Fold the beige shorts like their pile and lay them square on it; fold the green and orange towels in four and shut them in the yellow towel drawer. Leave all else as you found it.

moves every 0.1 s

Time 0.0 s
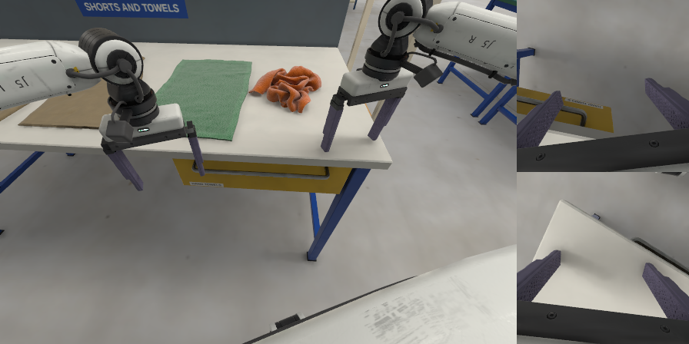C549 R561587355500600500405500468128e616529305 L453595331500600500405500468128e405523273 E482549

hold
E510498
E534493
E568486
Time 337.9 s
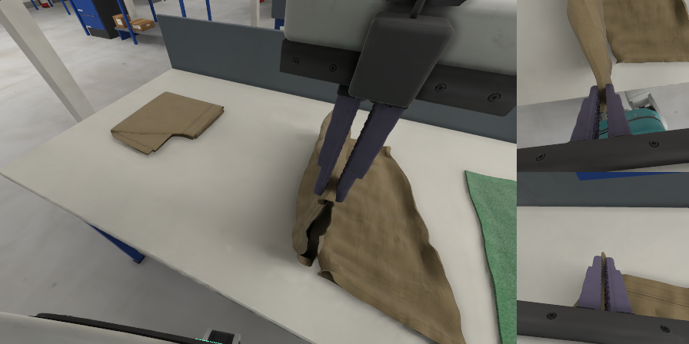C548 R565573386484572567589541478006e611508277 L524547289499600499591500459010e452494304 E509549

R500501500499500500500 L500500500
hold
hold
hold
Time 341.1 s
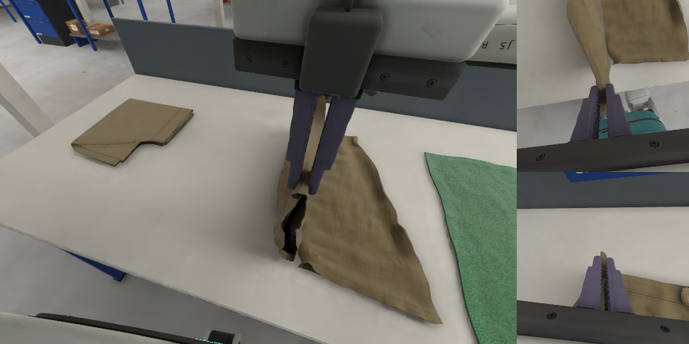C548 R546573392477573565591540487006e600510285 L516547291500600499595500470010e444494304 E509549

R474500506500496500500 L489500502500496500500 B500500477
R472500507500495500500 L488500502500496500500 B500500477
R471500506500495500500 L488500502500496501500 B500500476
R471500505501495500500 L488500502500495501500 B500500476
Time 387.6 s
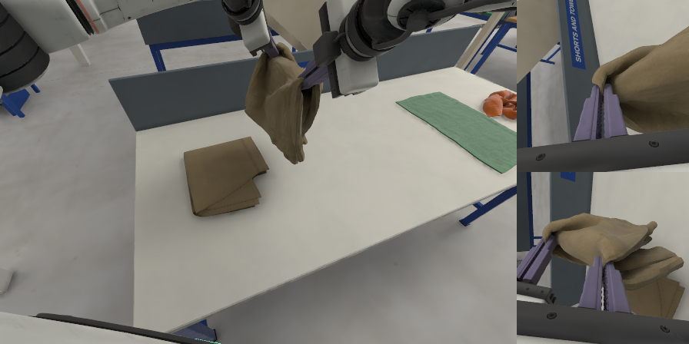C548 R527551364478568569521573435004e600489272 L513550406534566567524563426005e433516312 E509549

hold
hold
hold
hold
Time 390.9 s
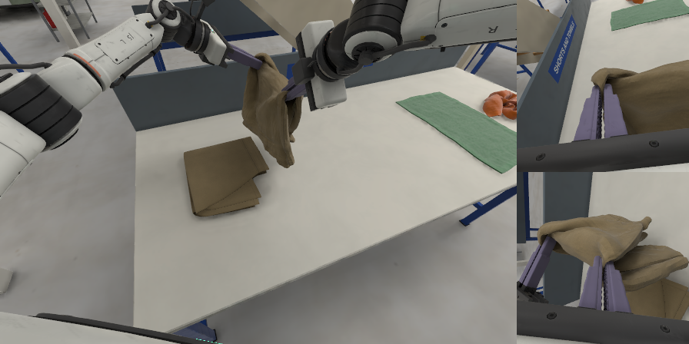C548 R520563372474569568524573436004e594496281 L503562414574550546546514412005e428538313 E509549

hold
hold
hold
hold
hold
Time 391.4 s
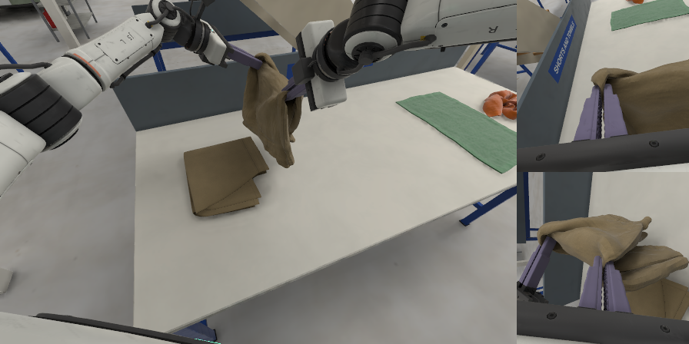C548 R520563372474569568524573436004e594496281 L503562415574550546546514412005e428538313 E509549

hold
R496505497 L496505499499500500500
R493510495 L491510499499500501500
R491514494 L488513499
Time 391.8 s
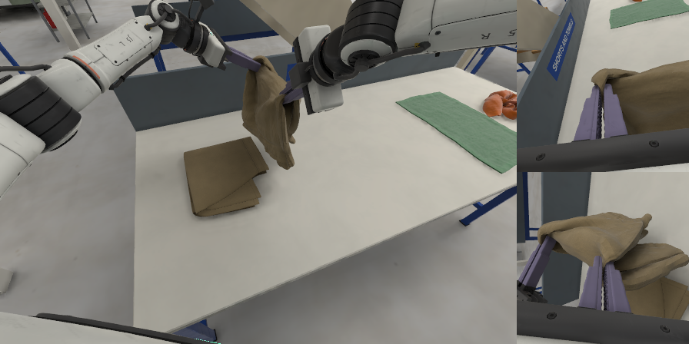C548 R519565371474569568524573436004e593496281 L502564414573551545545514412005e427539313 E509549

R490514493499499500500 L488514499500499501500
R489516492499499501500e500512507 L487515499499499502500
R488517491e500515508 L485516499499499502500
R488520491e500518509 L483519499499498502500
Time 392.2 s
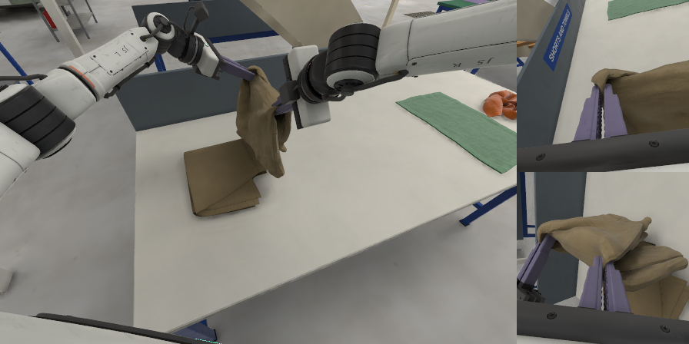C548 R514571369473568568524573436004e592501285 L497570413572553544544513411005e423542312 E509549

R486521491499499500500e499522511 L482521498500498502500
R485523491e500528512 L480522498500498502500
R484525490498499501500e500534512 L480523497499499502500
R481525490e497537512 L478523496499499503500
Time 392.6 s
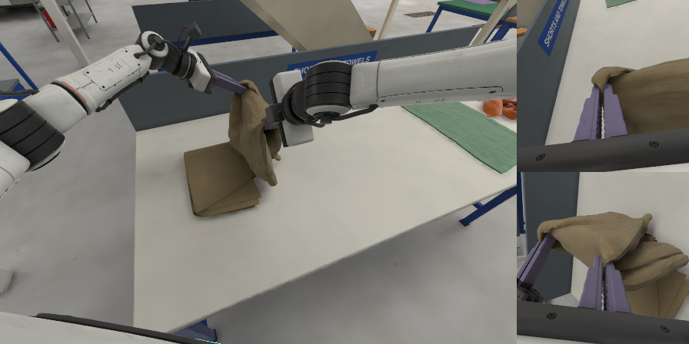C548 R507581366472569567524573436004e591513290 L490580410571556543544513411005e418546310 E509549

R479523490498499500500e494537511 L476522496499498503500
R477521488e491538510 L473520495499498503500
R476520488499499501500e490537508 L472518494498499503500
R475519488499499501500e488536507 L472517494498499503500
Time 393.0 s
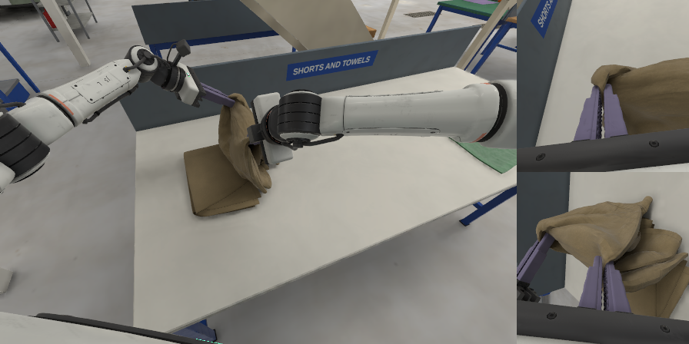C548 R498590362470569566524572435004e587529294 L480589406568560542544512411005e412548307 E509549

R476518488498498501500e485535505 L472517494499498504500
R477517488e484525504 L473516494499498504500
R479516489e485516503 L476514495499499503500
R481515489498499500500 L478513496499499502500
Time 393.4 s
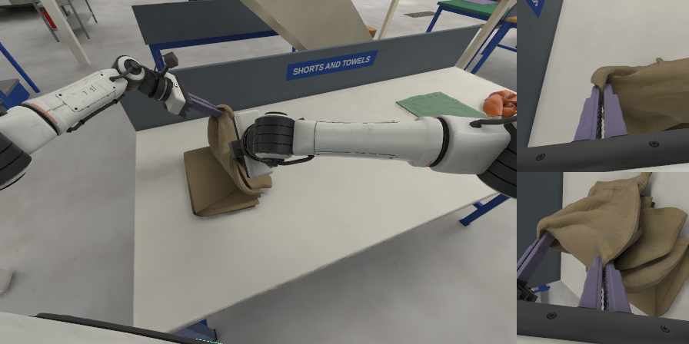C548 R488597359469569565525572435004e581540296 L470596403565565540544512411005e406550303 E509549

R482514490 L479512496499499502500
R484513491499499500500e487514501 L481511497500498502500
R486512491499499500500e490520499 L483510498500498502500
R487511492 L484509498500499502500
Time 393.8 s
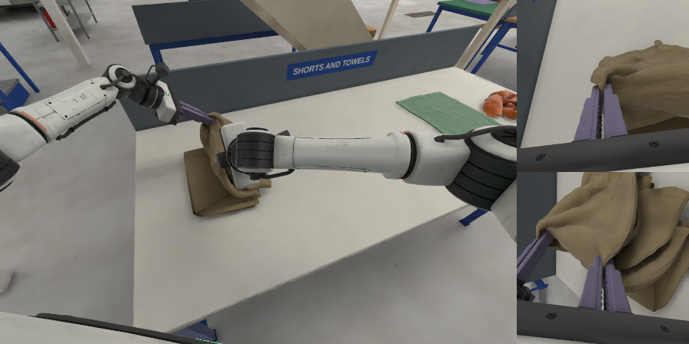C548 R481602356468570564525571434004e575546296 L463602400563567539544511411005e402551301 E509549

R488510492498499501500 L485508499500499502500
R492507494 L489505500
hold
hold
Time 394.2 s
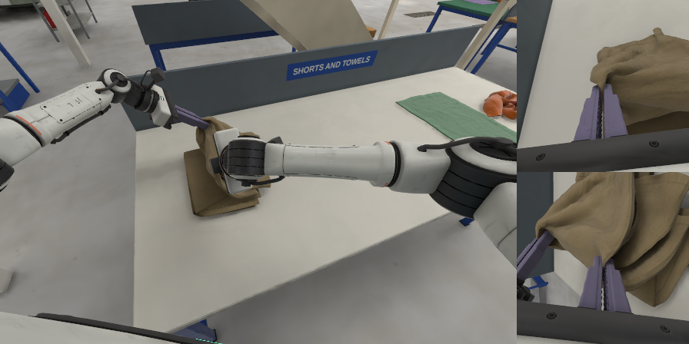C548 R477605355467570563525571434004e572549296 L460604398562568538543511411005e401552300 E509549

hold
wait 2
R496505494 L494502502500499501500
R492508492 L490506500500499502500
R489511491498499499500 L487509499500499502500
